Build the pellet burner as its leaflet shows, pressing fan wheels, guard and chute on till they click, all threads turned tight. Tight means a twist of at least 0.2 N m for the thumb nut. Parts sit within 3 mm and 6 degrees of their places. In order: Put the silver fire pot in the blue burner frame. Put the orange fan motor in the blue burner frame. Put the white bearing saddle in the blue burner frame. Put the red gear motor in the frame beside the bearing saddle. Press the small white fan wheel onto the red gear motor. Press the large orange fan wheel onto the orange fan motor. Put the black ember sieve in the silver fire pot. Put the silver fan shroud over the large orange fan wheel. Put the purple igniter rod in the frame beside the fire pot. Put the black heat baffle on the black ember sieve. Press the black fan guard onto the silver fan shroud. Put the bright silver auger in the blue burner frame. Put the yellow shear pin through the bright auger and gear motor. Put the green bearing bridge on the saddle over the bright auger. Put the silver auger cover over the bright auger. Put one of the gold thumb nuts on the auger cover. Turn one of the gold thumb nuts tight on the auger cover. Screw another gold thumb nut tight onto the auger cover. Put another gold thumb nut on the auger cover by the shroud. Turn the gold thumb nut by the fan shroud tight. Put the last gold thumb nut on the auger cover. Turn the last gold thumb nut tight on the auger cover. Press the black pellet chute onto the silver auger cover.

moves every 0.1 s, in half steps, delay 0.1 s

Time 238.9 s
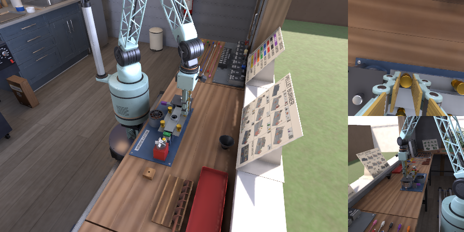C541 R520675465500600500471500404026e466508531

hold
hold
R511498495
R522498486
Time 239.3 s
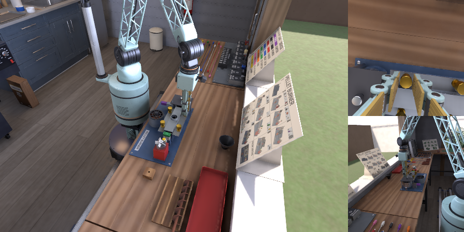C541 R520676465500600500471500404030e466508531

R526498491
R515498506
R485498519
R453500524
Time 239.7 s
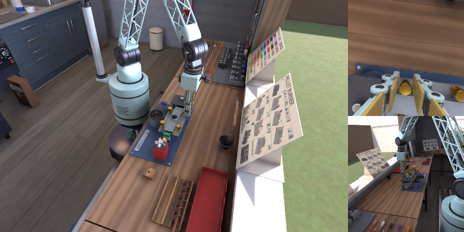C541 R524675465500600500471500404030e468509530

R448500513
R471500497
R511500483502500501500
R546500478
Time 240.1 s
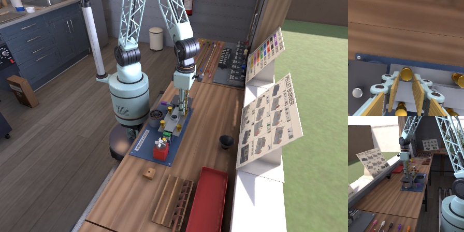C541 R516675466501600499471500404030e463507532

R552500487
R529502503
R488500518
R454500522
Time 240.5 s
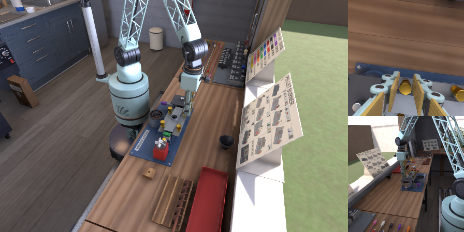C541 R523675465499600500471500404030e468510529

R447500515
R471500497
R512500482
R546500478
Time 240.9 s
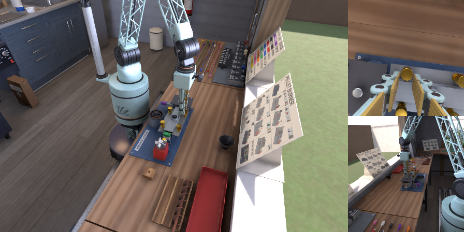C541 R516675466501600499471500404030e463507532

R552500487
R529500503
R488500518
R454500522
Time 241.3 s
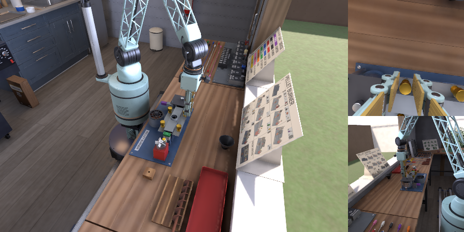C541 R523675465499600500471500404030e468510529

R448500513
R471500497
R511500483
R546500478
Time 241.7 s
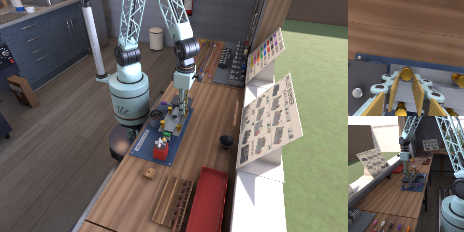C541 R516675466501600499471500404030e463507532

R552500487
R529500503
R488500518
R454502522
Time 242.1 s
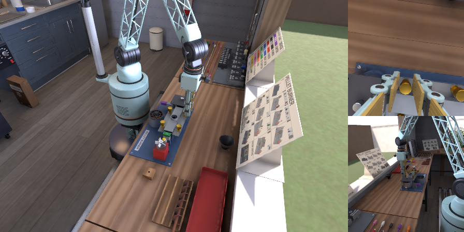C541 R523675465499600500471500404030e468510529

R448502513
R471500497
R511500483
R546498478
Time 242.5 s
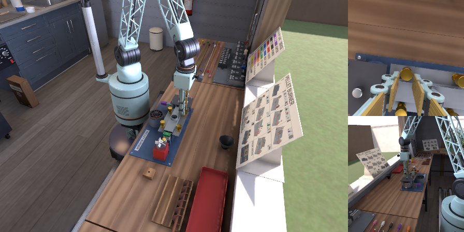C541 R516675466501600500471500404030e463507532

R552500487
R529500503
R488500518
R454500522
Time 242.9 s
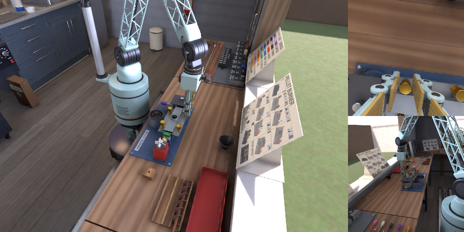C541 R523675465499600500471500404030e468510530

R448500513
R471500497
R512502482
R546500478
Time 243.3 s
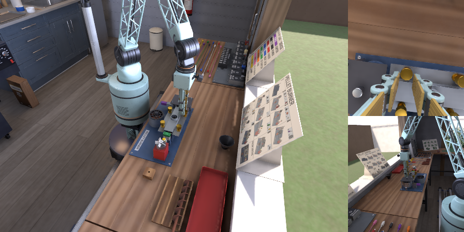C541 R516675466501600500471500404030e463507532

R552500487
R529500503
R488500518
R454500522
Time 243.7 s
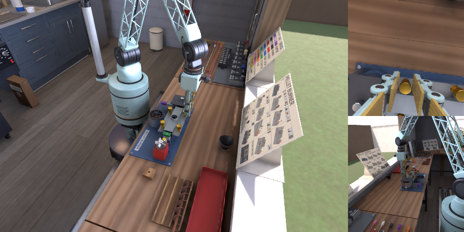C541 R523675465499600500471500404030e468510529

R448500513
R471500497
R512500482
R546500478
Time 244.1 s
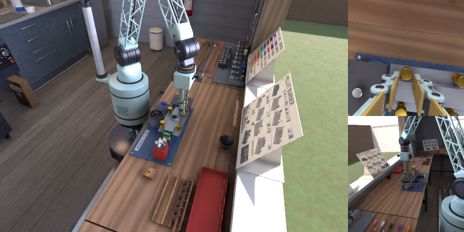C541 R516676466501600500471500404030e463507532

R552500487
R528500505
R488500518
R454500522
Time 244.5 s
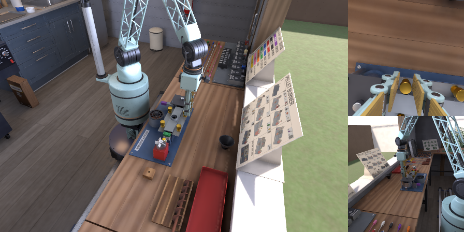C541 R523675465499600500471500404030e468510530

R448500513
R471500497
R510500482
R546500478
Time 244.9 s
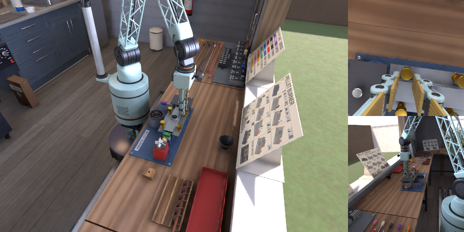C541 R516675466501600499471500404030e463507532

R554500488
R532504502
R488502518
R454500522
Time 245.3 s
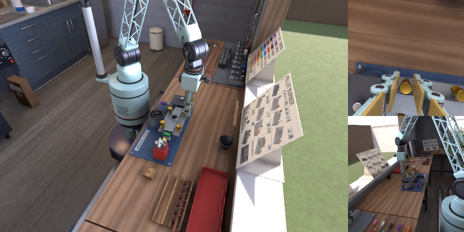C541 R523675465499600501471500404030e468510529

R447500515
R468500498
R501500488
R524500492
